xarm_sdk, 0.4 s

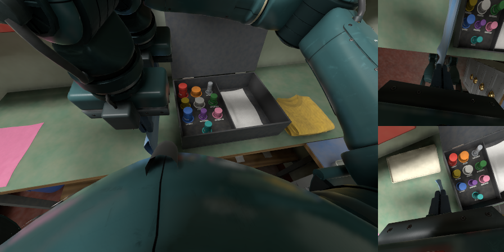R 444 36 236, 39 -4 -92, -9 -100 1, 2. L 267 52 239, 15 -1 -99, -9 -100 0, 2. Base. Head -8 55. Camera 101 -10 459, 57 -8 -82, -14 -99 0
right.set_servo_cartesian([443.5, 35.8, 235.7, 179.7, -22.8, -4.9])
right.set_gripper_position(16)
left.set_servo_cartesian([266.8, 51.8, 238.7, 179.9, -8.8, -4.9])
left.set_gripper_position(15)
base.move(0.0, 0.0, 0.0)
head.move(-8.1, 54.9)

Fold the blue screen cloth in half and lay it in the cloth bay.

right.set_servo_cartesian([443.7, 35.8, 235.6, 179.7, -22.9, -4.9])
right.set_gripper_position(35)
left.set_servo_cartesian([266.5, 51.9, 238.8, 179.9, -8.7, -4.9])
left.set_gripper_position(27)
base.move(1.8, -63.8, 0.0)
head.move(-8.2, 54.8)
